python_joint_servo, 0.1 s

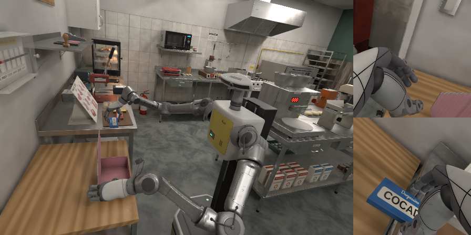R joints 41 56 -17 99 52 -84 27, 713 -422 176, 0 -1 -100, 100 5 0, 50, tips 13 17 134, 24 83 135, 6 83 135, -12 83 131. L joints 35 42 -27 104 26 -49 92, 779 207 185, 43 -70 -57, -89 -44 -14, 35, tips 14 -25 134, 25 -76 135, 7 -76 135, -12 -76 132. Torso joints 647. Base. Camera 731 831 785, -33 -85 -40, -94 31 13
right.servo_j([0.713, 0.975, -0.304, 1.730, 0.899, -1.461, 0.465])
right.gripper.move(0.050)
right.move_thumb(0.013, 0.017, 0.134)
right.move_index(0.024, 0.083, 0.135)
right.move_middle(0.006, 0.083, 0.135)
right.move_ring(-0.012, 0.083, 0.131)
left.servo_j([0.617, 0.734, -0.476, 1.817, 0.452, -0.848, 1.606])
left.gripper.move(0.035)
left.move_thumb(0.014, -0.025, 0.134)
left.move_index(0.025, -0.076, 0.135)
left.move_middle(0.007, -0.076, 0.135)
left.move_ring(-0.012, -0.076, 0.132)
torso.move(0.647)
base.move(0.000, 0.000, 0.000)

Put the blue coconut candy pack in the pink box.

right.servo_j([0.739, 0.917, -0.353, 1.819, 0.840, -1.531, 0.588])
right.gripper.move(0.035)
right.move_thumb(0.013, 0.035, 0.131)
right.move_index(0.024, 0.073, 0.134)
right.move_middle(0.006, 0.078, 0.134)
right.move_ring(-0.012, 0.081, 0.131)
left.servo_j([0.616, 0.733, -0.476, 1.817, 0.451, -0.847, 1.606])
left.move_thumb(0.015, -0.026, 0.134)
left.move_index(0.024, -0.075, 0.135)
left.move_middle(0.007, -0.075, 0.135)
